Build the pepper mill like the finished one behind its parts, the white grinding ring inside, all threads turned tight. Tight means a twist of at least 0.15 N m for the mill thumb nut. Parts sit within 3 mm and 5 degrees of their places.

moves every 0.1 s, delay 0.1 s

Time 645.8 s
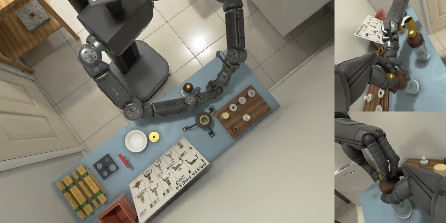C584 R572784318531543585594500466041t513513604i521567605m505568606r492537547l481535542e464754280 L571772317500600499540501592015t514476604i519452604m507444605r492464547l482465543e568714409

L500498500500485500500t496505500i500493501m500494500r500501501l500501501
Ri498493499m500492498 L500490501500488500500t497511500i500485501m499491500r500501504
L500481502500491501500t497512501i500482501m499493500r500501503l500502504
Rt499514498i499495499m499494499 L500473506499493503500t500508501i500490501r500501506
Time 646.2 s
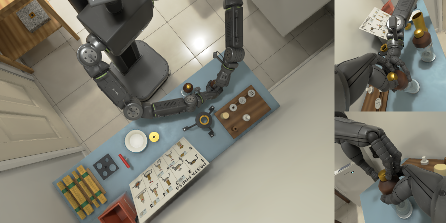C584 R572784319531543585594500466041t513512604i521566605m505567605r492537546l481535542e464754280 L571772317500600500526500597028t512481604i520444605m507438605r492465548l482466543e568711410

Rt499513498m499494499 L501470511498492506500t501502501i500497500m499499500
L502474515498490508500i500502500e499492519
Rt499514498 L502481517498489510500t501498500r500500502l501500501e498493522
L502486517498488510500l501500501e498496521
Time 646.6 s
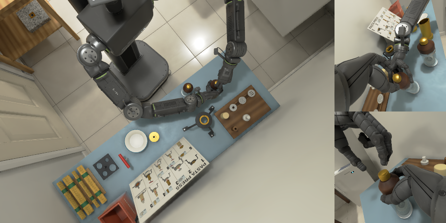C584 R572784319531543585594500466042t513512604i521566605m505567605r492537546l481535542e464754280 L571763319495600498517503598041t512488605i520434605m505434605r492466554l482467547e567707415

L502489518498488511500l500500501
Rt500515498i499494500m499493499 L503490518498488511500l500500501
L502491518498487511500l500500501
L502491518499485511500l500500501
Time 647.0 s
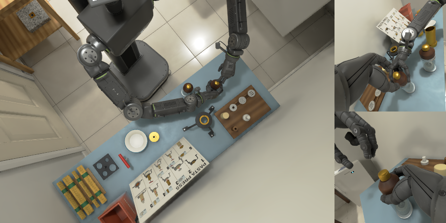C584 R572784319531543585594500466042t513512604i521566605m505567605r492537546l481535542e464754280 L572759325484599494504507600040t512487605i520435605m505434605r492466555l482467548e567706422

L502491518499482511500l500500502
L502490518499480511500
Rt500513498m500494499 L502490519499479511500
L502491519499478511500
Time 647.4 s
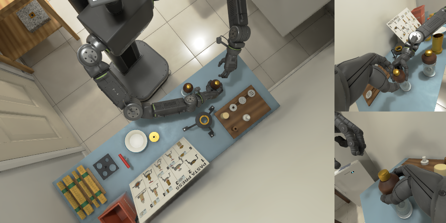C584 R572784319531543585594500466042t513512604i521566606m505567606r492537546l481535542e464754280 L573756330474596488484508598040t512487605i520435605m505434605r492466555l482467550e565706430

Rt500512499i498495499 L502491518499478511500
L501491518499478511500e491495525
L501490518499478510500
Rt501515498i499493499m499493499 L501491518499479510500
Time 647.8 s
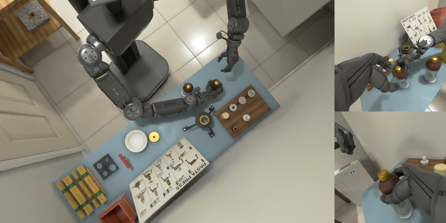C584 R572784319531543585594500466042t513512605i520566605m506567605r492537546l481535542e464754280 L573754336466592480461506592040t512487605i520435605m505434605r492466555l482467550e563706439

Rt501517497i499492499m499492498 L501492517499481509500
Rt501518497 L501493513499484508500
L500495510499488506500
Rt501517497
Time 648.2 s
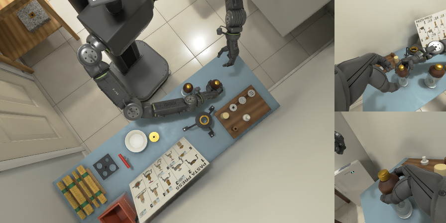C584 R572784319531543585594500466041t513512605i520566605m506567605r492537546l481535542e464754280 L574751341462588471441502581040t512487605i520435605m505434605r492466555l482467550e559705446

hold
L499499501
hold
Rt501516497i499493499m499493499
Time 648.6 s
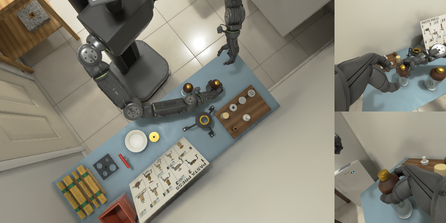C584 R572784319531543585594500466041t513512605i520566605m506567605r492537546l481535542e464754280 L574750342461587468436500577040t512487605i520435605m505434605r492466555l482467550e559706447

Rt501515497
Rt500512498i499495499m499495499
R499501502t500504500i500498500m500498500
R499500502t500499500i500501500m500501500
R498499501t500499500i500501500m500501500
Rt500499500i500502500m500502500
R497498499t500498500i500503500m500502500
R496498496t500495500i500505500m500506500r500499501l500500501
R494497488t499489500i500510500m499511500r500498505l501498502
R491494480i499509500m499509500r500499503l500499503
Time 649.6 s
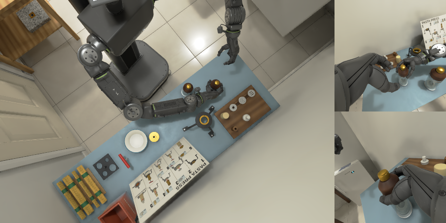C584 R572784319530542585594500466050t514508605i521570605m506571606r492537547l481535542e463754280 L574750342461587468437500577040t512487605i520435605m505434605r492466555l482467550e559706448

R488489471r500498505l501499505
R486483465t500498500r500499504l501499504e486491485
R485473462r500499504l500500503
R484464462
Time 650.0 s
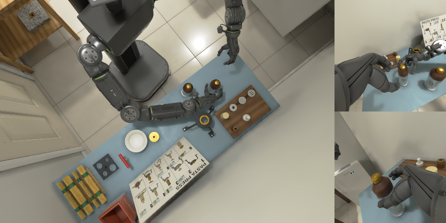C584 R569782311530542585594501466068t513499605i520579605m505580606r492534552l482533547e460754277 L574750342461587468437500577040t512487605i520435605m505434605r492466555l482467550e559706448

R485457464r500500502l500500501
R486456466l501499502
R488461472
R490470479
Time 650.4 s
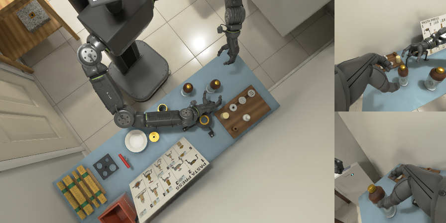C584 R565770299531542585594500466068t513499605i520579605m505580606r492534555l482533549e455747270 L574750342461587468437500577040t512487605i520435605m505434605r492466555l482467550e559706448

R493482488
R496490494
hold
hold
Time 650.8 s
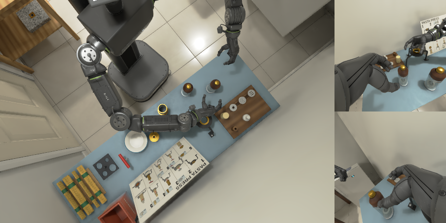C584 R563763294531542585594500466068t513499605i520579605m505580606r492534556l482532550e452743267 L574750342461587468437500577040t512487605i520435605m505434605r492466555l482467550e559706448

hold
hold
hold
hold
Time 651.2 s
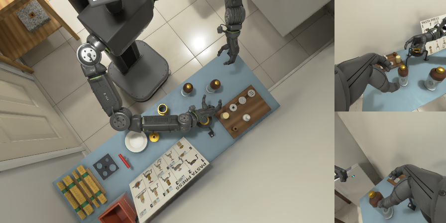C584 R563762293530542585594500466068t513499605i520579605m505580606r492534556l482532550e452743267 L574750342461587468437500577040t512487605i520435605m505434605r492466555l482467550e559706448

hold
hold
hold
hold
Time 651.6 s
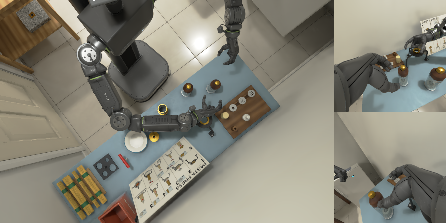C584 R563762293530542585594500466068t513499605i520579605m505580606r492534556l482532550e452743267 L574750342461587468437500577040t512487605i520435605m505434605r492466555l482467550e559706448

done
